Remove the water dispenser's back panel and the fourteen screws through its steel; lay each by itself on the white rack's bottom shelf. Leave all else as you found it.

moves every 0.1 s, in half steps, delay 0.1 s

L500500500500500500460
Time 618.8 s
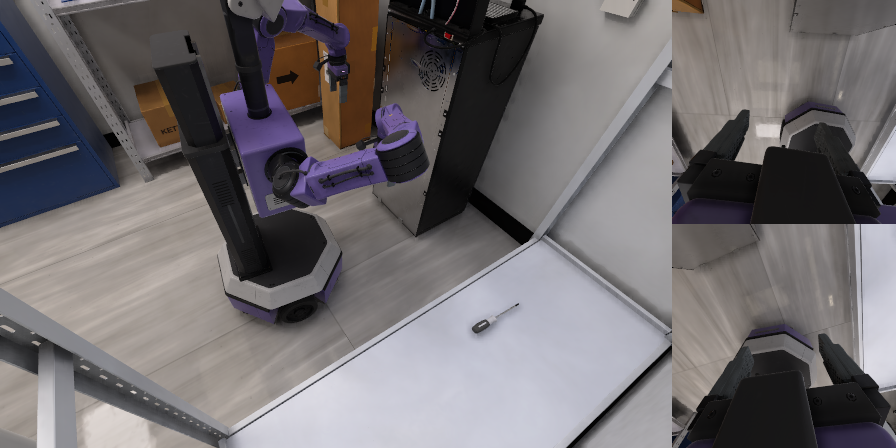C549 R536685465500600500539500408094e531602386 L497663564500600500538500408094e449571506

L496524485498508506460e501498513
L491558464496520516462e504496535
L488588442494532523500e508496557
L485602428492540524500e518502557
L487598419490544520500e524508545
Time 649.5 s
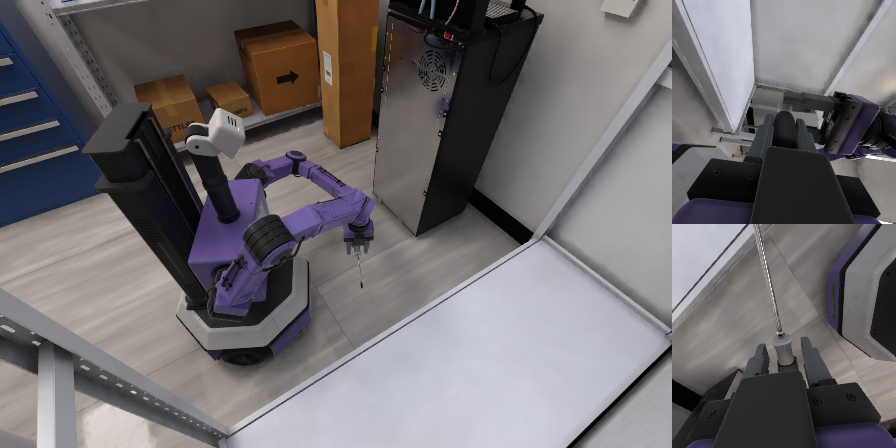C549 R511723413499600500400499494047e461634357 L511722421507500400500400500030e447723535

R501426468e471482465
R502398457e464480454
R502404460e466482458
R501434471e477490474
R501468486498500499500e488496489
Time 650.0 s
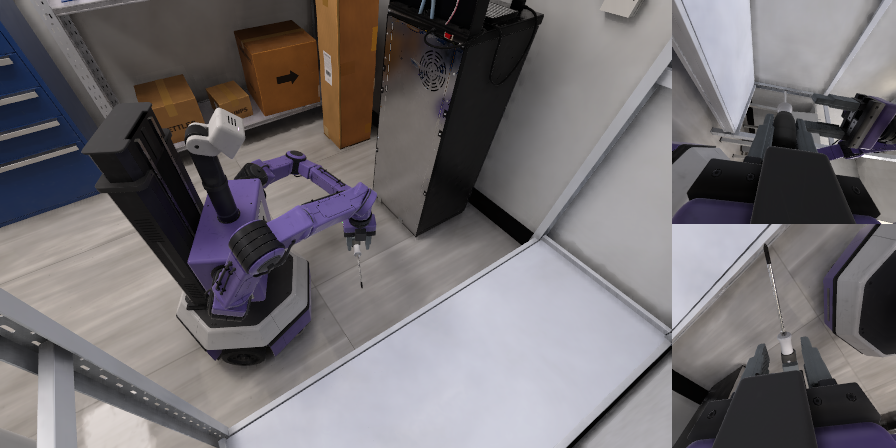C549 R512708407500600501400500494047e455631350 L511721421507500400500400500030e447723535

hold
hold
hold
hold
L527516500502486494500
L556532498502472487500
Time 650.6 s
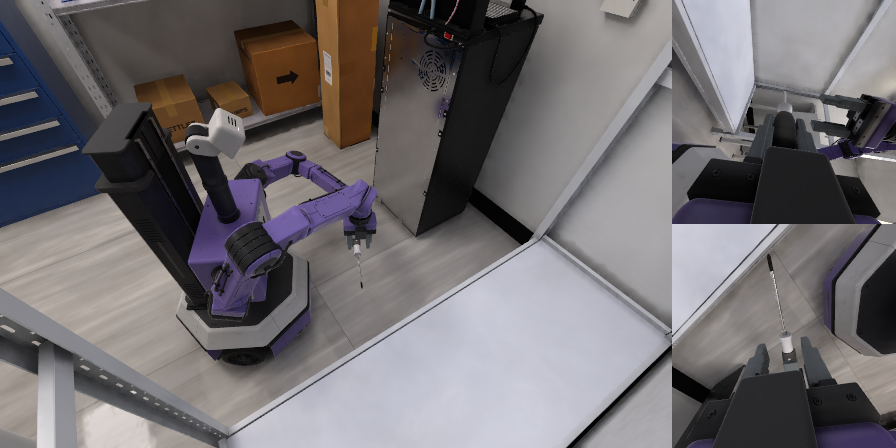C549 R512706406500600500400500494047e454630349 L511722421507500400500400500030e448723535

L576548501506462482500
L582554502508456479500
L583556508512456477500
L581558511512454477500
L577558516515456476500
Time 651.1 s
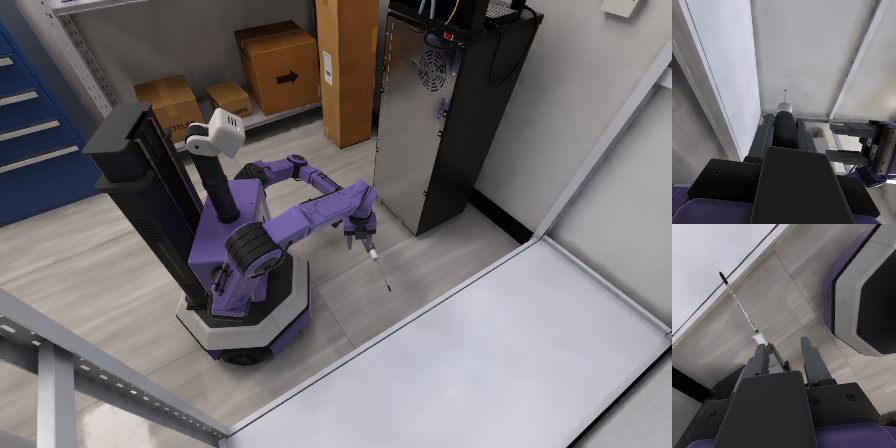C549 R512706406500600500400500494047e454630349 L525731421532502405488401494030e448727533

L575560519516456477500
L570560523518458478500
L565558527521458478500
L561558532522458479500
L554558534525458479500
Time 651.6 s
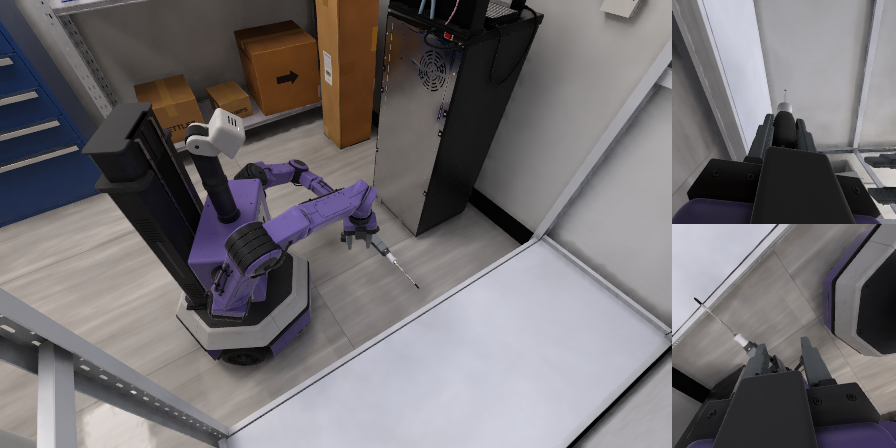C549 R512706406500600500400500494047e454630349 L540742426558505419477405477030e449732530

L552558537527458480500
L545558540527460480500e517492493
L541556542528460481500e517492493
L537554544530462482500e515498489
L532552545531462485500
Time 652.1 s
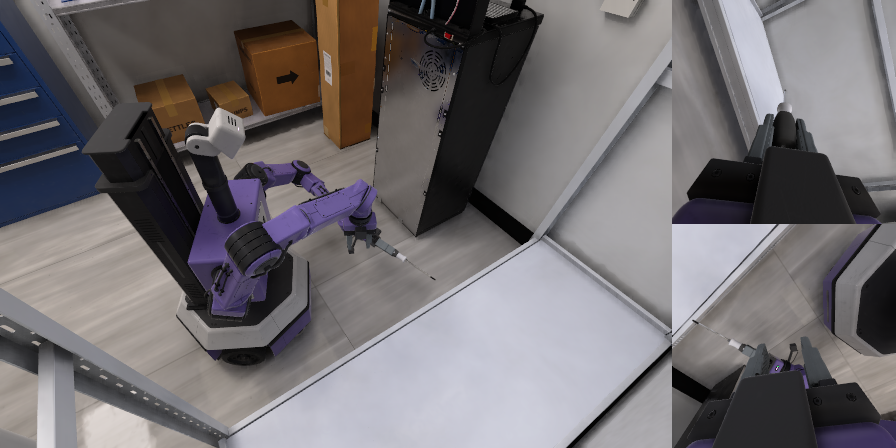C549 R512706406500600500400500494047e454630349 L549754433579509440474415454030e451732528

L528552547531462485500
L522552548532462486500
L517550549534464487500
L511548550535464489500
L507546552534464490500
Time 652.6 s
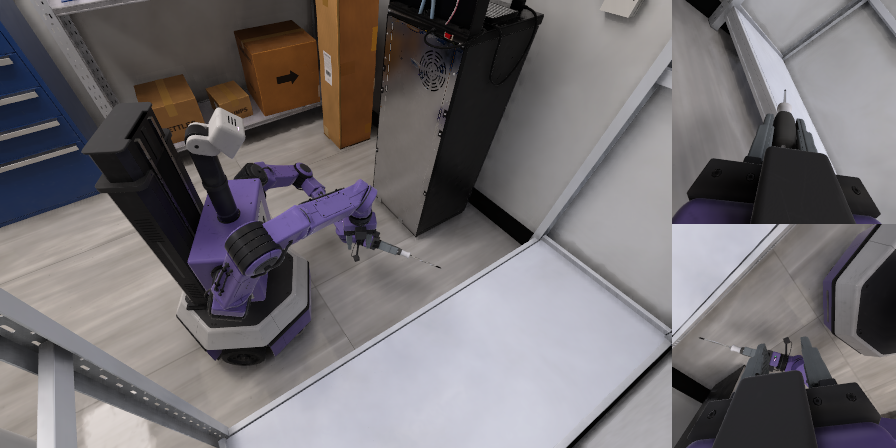C549 R512706406500600500400500494047e454630349 L554764443593511464481430431030e453733525

L503546551534464490500
L497544552536464491500e495528479
L491544553535464493500
L487540552536464494500
L481540553535464496500
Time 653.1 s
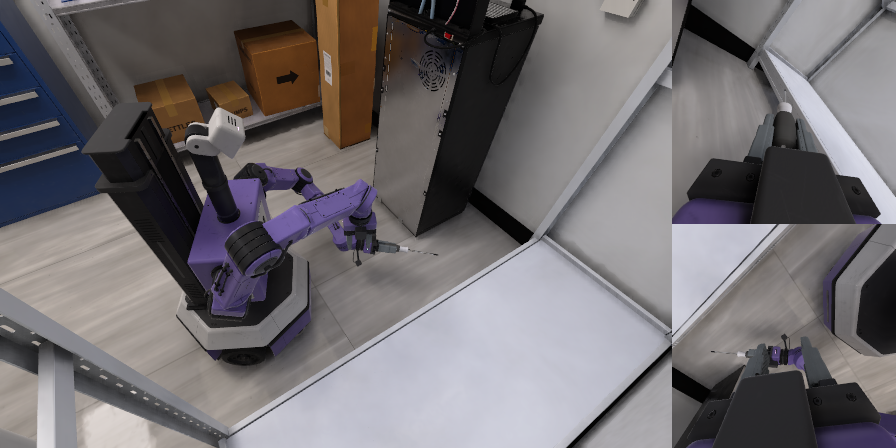C549 R512706406500600500400500494047e454630349 L554773453599511490497450413030e453738522

L477540550537464497500
L469540549536464499500
L465538549534462500500
L458538548535462503500e486534475
L453536548535462503500e483534473
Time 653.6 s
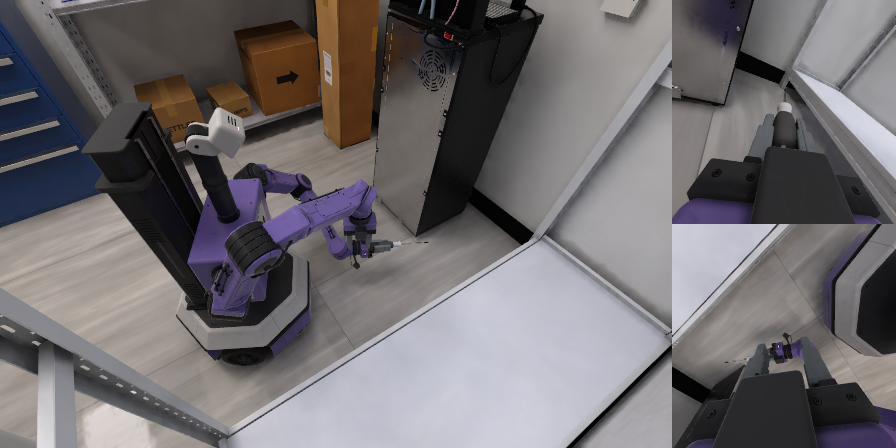C549 R512706406500600500400500494047e454630349 L549781463598509518519472406030e452742518

L446538545534462505500e480536473
L441538544533462506500
L435538542531462508500
L435538539530464509500
L449528527521472508500
